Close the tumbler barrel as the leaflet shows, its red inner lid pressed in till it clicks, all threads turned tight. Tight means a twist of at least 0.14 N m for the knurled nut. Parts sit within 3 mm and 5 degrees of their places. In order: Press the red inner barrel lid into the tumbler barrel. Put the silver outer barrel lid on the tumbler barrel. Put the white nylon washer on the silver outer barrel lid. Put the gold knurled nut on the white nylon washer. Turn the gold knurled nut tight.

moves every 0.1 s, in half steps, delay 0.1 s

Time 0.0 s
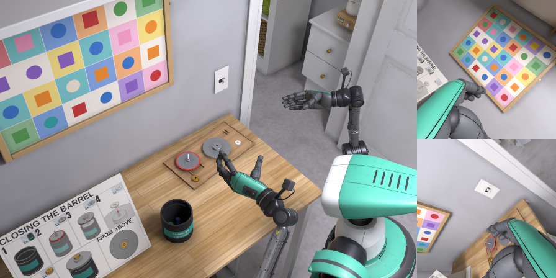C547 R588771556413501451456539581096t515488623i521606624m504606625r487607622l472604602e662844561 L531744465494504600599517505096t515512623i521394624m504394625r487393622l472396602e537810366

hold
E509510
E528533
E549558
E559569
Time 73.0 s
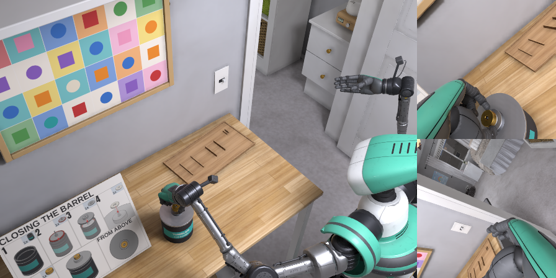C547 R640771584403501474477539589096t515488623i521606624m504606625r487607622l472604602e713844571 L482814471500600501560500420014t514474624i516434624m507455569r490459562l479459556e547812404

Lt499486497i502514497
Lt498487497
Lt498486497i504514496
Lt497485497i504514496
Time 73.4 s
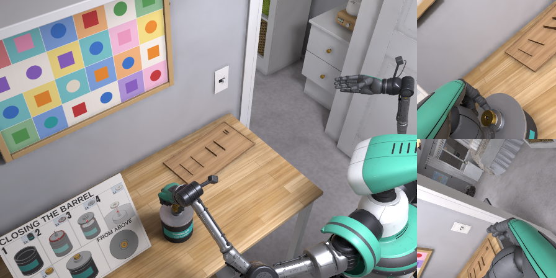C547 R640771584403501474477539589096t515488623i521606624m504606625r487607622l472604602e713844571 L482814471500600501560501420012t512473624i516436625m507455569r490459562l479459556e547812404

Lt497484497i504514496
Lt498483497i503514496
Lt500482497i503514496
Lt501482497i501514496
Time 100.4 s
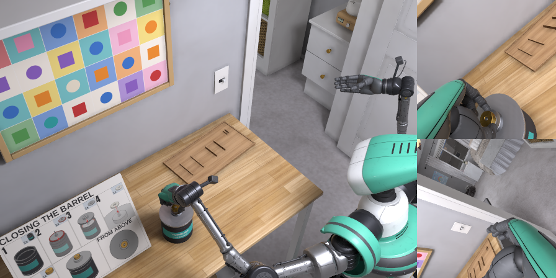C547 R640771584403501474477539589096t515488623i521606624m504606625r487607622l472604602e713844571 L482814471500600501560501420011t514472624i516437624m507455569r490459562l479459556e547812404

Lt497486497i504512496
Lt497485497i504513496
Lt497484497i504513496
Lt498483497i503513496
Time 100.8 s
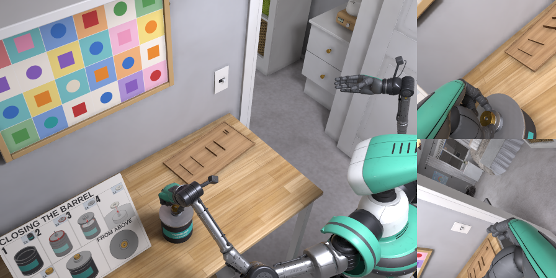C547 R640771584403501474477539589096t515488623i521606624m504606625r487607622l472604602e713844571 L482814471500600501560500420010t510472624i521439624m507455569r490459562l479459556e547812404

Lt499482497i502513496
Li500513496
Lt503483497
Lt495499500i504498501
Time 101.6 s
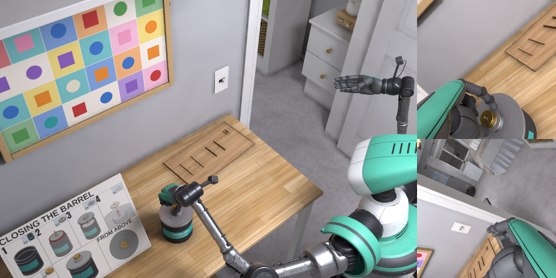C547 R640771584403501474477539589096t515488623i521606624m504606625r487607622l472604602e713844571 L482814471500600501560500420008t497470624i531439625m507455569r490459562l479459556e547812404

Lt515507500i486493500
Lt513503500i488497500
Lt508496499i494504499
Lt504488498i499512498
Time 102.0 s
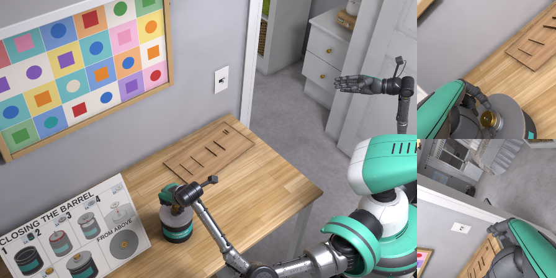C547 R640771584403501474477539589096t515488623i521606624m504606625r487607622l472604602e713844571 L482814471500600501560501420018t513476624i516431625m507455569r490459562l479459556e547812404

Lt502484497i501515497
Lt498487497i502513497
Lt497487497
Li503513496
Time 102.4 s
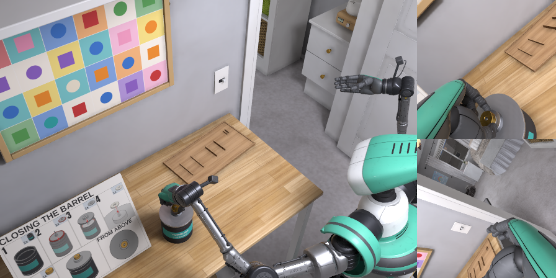C547 R640771584403501474477539589096t515488623i521606624m504606625r487607622l472604602e713844571 L482814471500600501560501420011t514472624i516437625m507455569r490459562l479459556e547812404

L499500498t497486497i504513496
Lt497484497i504513496
Lt497483497i504513496
Lt498483497i502513496
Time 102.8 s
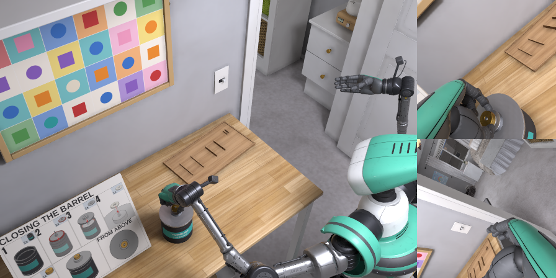C547 R640771584403501474477539589096t515488623i521606624m504606625r487607622l472604602e713844571 L482814471500600501560500420009t508471624i522439625m507455569r490459562l479459556e547812404

Lt500483497i501513496
Lt502483497i499513496
Lt496497500i504499501
Lt495500500i505496501
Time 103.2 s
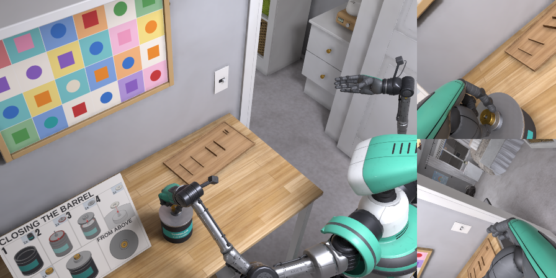C547 R640771584403501474476539589096t515488623i521606624m504606625r487607622l472604602e713844571 L482814470500600501560500420003t501468624i528444624m507455569r490459562l479459556e547812404

Lt496501500i505495501
Lt501503499i500493500
Lt508506500i493492500
Lt514507500i487492500
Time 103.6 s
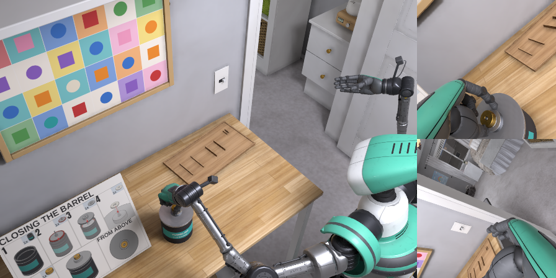C547 R640771584403501474477539589096t515488623i521606624m504606625r487607622l472604602e713844571 L482814471500600501560500420009t498470624i530437625m507455569r490459562l479459556e547812404

Lt515506500i487495500
Lt510499499i491501499
Lt505491498i497509498
Lt502485497i500515497
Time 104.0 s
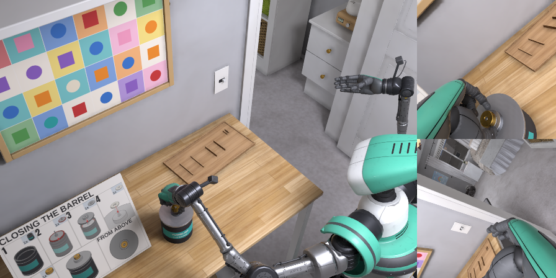C547 R640771584403501474477539589096t515488623i521606624m504606625r487607622l472604602e713844571 L482814471500600501560500420016t514475624i516433624m507455569r490459562l479459556e547812404

Lt499486497i502514497
Lt498487497
Lt497487497i503513496
Lt497486497i504513496
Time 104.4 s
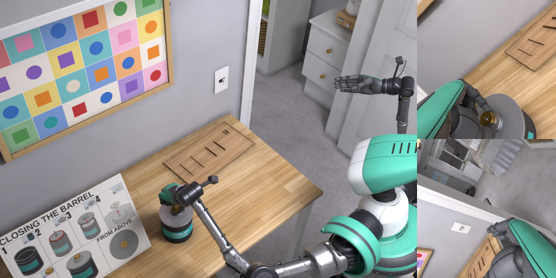C547 R640771584403501474477539589096t515488623i521606624m504606625r487607622l472604602e713844571 L482814471500600501560501420011t513472624i516437624m507455569r490459562l479459556e547813404

Lt496485497i504513496
Lt497484497i504512496
Lt497484497i502512496
Lt499484498i501512497
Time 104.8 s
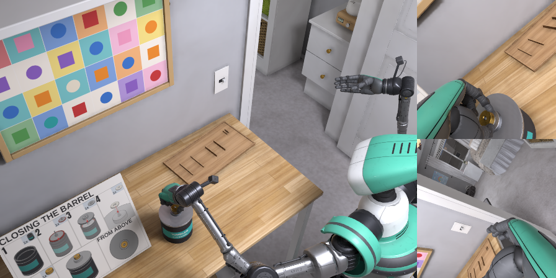C547 R640771584403501474476539589096t515488623i521606624m504606625r487607622l472604602e713844571 L482814471500600501560500420005t508469624i523441624m507455569r490459562l479459556e547812404

Lt500485498i500511497
Lt495498500i504499501
Lt495501499i506495501
Lt494504500i507492502
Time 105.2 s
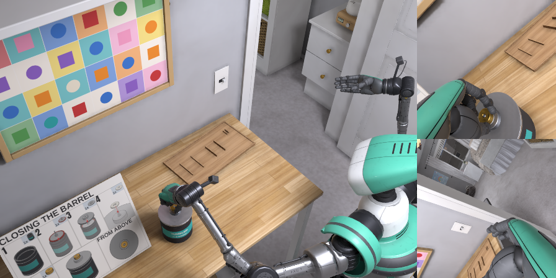C547 R640771584403501474476539589096t515488623i521606624m504606625r487607622l472604602e713844571 L482814470500600501560500420000t501466624i527446624m507455569r490459562l479459556e547812404

Lt498503500i503494501
Lt505504500i496493500
Lt512507500i488492500
Lt515506500i485493500
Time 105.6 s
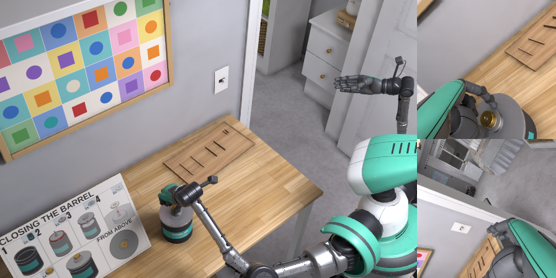C547 R640771584403501474477539589096t515488623i521606624m504606625r487607622l472604602e713844571 L482814471500600501560500420012t500472624i529436625m507455569r490459562l479459556e547812404

Lt512502499i489498499
L500500500t506494499i495506499
Lt503487498i500513498
Lt502485497i502515497
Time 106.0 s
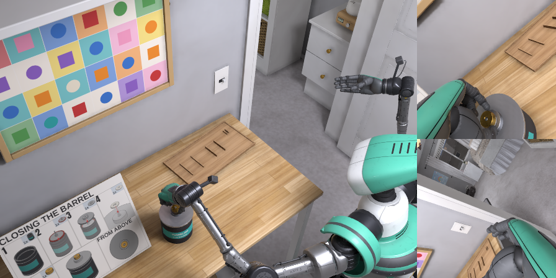C547 R640771584403501474477539589096t515488623i521606624m504606625r487607622l472604602e713844571 L482814471500600501560500420012t514473624i516436624m507455569r490459562l479459556e547813404

Lt498487497i502513497
hold
Lt497487496i503513496
Lt497485497i504513496
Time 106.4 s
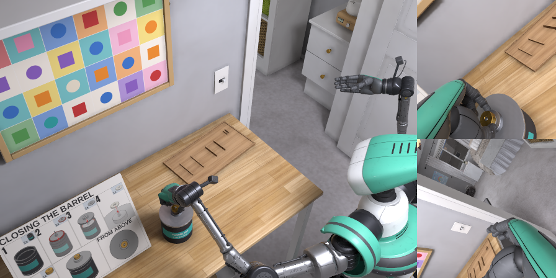C547 R640771584403501474477539589096t515488623i521606624m504606625r487607622l472604602e713844571 L482814471500600501560501420011t513472624i516437625m507455569r490459562l479459556e547812404

Lt497484497i504513496
Lt498483497i504513496
Lt499482497i502513496
Li501513496
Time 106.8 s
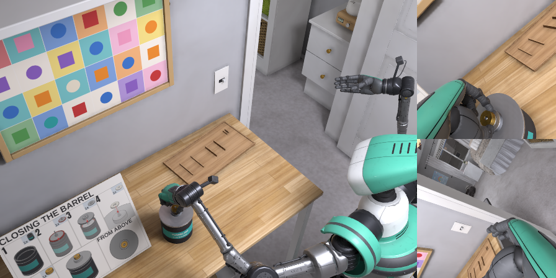C547 R640771584403501474476539589096t515488623i521606624m504606625r487607622l472604602e713844571 L482814470500600501560500420006t505470624i525441624m507455569r490459562l479459556e547812404

Lt502483497
Lt496498500i504499501
Lt494501500i505495501
Lt496502500i504494501
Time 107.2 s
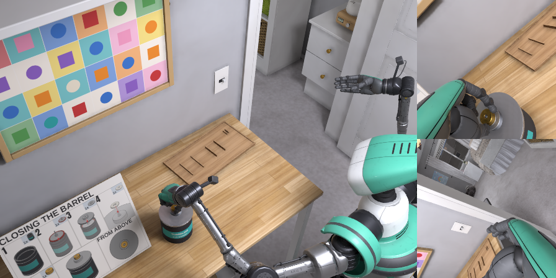C547 R640771584403501474476539589096t515488623i521606624m504606625r487607622l472604602e713844571 L482814470500600501560500420004t500468624i529444624m507455569r490459562l479459556e547812404

Lt502504499i499493500
Lt510506500i491492500
Lt515507500i486493500
Lt514503500i487496500
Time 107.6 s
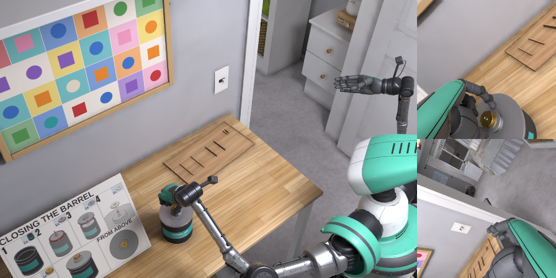C547 R640771584403501474477539589096t515488623i521606624m504606625r487607622l472604602e713844571 L482815471500600501560500420014t503474624i525434625m507455569r490459562l479459556e547813404

Lt509497499i493503499
Lt504490498i498510498
Lt502485497i501515497
Lt498486497i502513497
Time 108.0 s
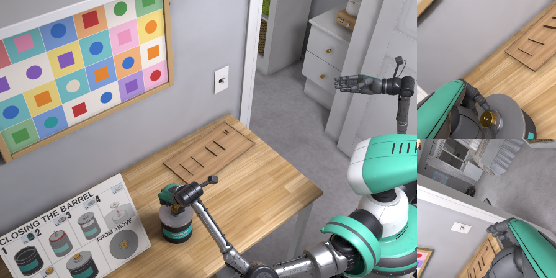C547 R640771584403501474477539589096t515488623i521606624m504606625r487607622l472604602e713844571 L482814471500600501560500420012t514473624i515436624m507455569r490459562l479459556e547813404

Li503513497
Lt497487497i503513496
Lt497486497i503512496
Lt497485497i504512496
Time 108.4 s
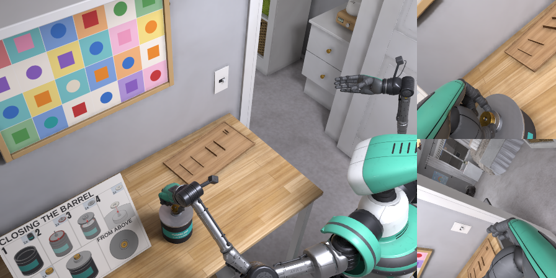C547 R640771584403501474477539589096t515488623i521606624m504606625r487607622l472604602e713844571 L482814471500600501560501420010t512472624i518438625m507455569r490459562l479459556e547813404

Lt497484497i504512496
Lt498484497i503512496
Lt499484498i501512497
Li500511497
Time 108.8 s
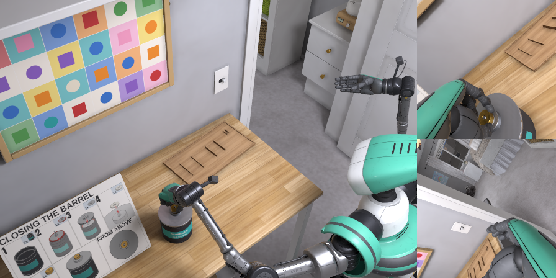C547 R640771584403501474476539589096t515488623i521606624m504606625r487607622l472604602e713844571 L482814470500600501560500420003t506467624i525443624m507455569r490459562l479459556e547812404

Lt494500500i504496502
Lt492507500i508490503
Lt491508500i507489503
Lt497505500i502492501
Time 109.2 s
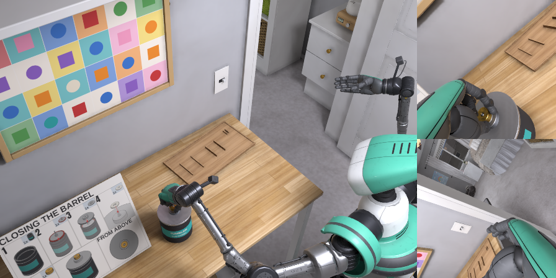C547 R640771584403501474477539589096t515488623i521606624m504606625r487607622l472604602e713844571 L482814470500600501560500420005t500469624i530442625m507455569r490459562l479459556e547813404

Lt506505500i494492500
Lt513507500i488492500
Lt515506500i486494500
Lt511500499i490500499
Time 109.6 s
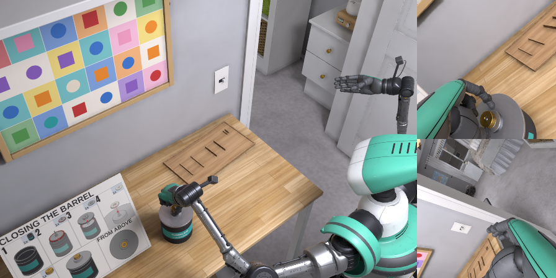C547 R640771584403501474477539589096t515488623i521606624m504606625r487607622l472604602e713844571 L482814471500600501560500420016t506475624i522432625m507455569r490459562l479459556e547813404

Lt506492498i496508498
Lt503486497i500514497
Lt502485497i502514497
Lt498487497
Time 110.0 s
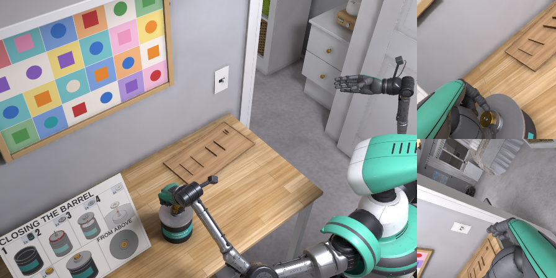C547 R640771584403501474477539589096t515488623i521606624m504606625r487607622l472604602e713844571 L482814471500600501560500420011t514472623i515437624m507455569r490459562l479459556e547813404

Lt497487497i503512497
Lt497486497i504512497
Lt496485497i504512496
Lt497485497i504512496
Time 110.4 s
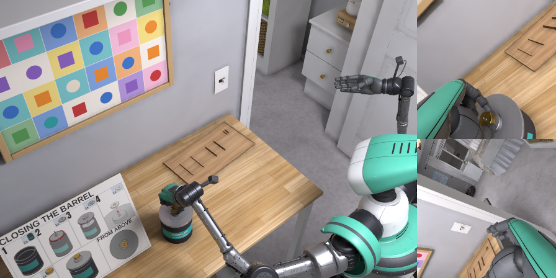C547 R640771584403501474477539589096t515488623i521606624m504606625r487607622l472604602e713844571 L482814471500600501560500420008t511471624i520440624m507455569r490459562l479459556e547813404

Lt497484497
Lt499484498i502512497
Lt500484498
Li499510497
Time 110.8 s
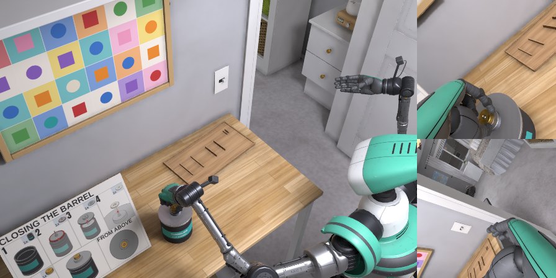C547 R640771584403501474476539589096t515488623i521606624m504606625r487607622l472604602e713844571 L482814470500600501560501420000t505463624i525449622m507455569r490459562l479459556e547812404

Lt494504500i506492502
Lt491509501i509488504
Lt492510500i506487503
Lt501506499i498491501
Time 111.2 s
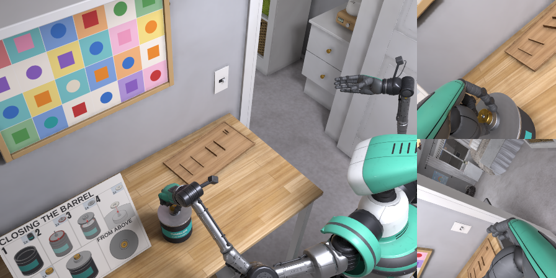C547 R640771584403501474477539589096t515488623i521606624m504606625r487607622l472604602e713844571 L482814470500600501560500420007t497470624i532440625m507455569r490459562l479459556e547813404

Lt511506500i490491500
Lt515506500i486493500
Lt513502500i488497500
Lt508496499i494505499
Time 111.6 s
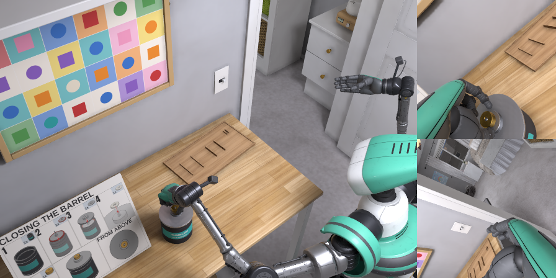C547 R640771584403501474477539589096t515488623i521606624m504606625r487607622l472604602e713844571 L482814471500600501560500420018t512476624i517431625m507455569r490459562l479459556e547813404

Lt504489498i499512498
Lt502485497i501515497
L500500500t498486497i502512497
Li502512497
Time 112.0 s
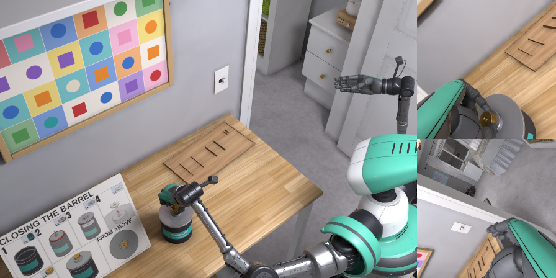C547 R640771584403501474477539589096t515488623i521606624m504606625r487607622l472604602e713844571 L482814471500600501560501420010t514472624i516438624m507455569r490459562l479459556e547813404

Lt497487497i503511496
Lt497486497i504511496
Lt496485497i504511496
Lt496484497i503511497
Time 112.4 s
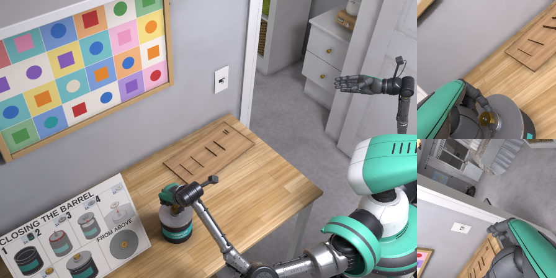C547 R640771584403501474476539589096t515488623i521606624m504606625r487607622l472604602e713844571 L482814471500600501560500420007t511470624i521441624m507455569r490459562l479459556e547813404

Lt497484497i502511497
Lt499484497i502511497
Li501510497
Lt494503501i506493503
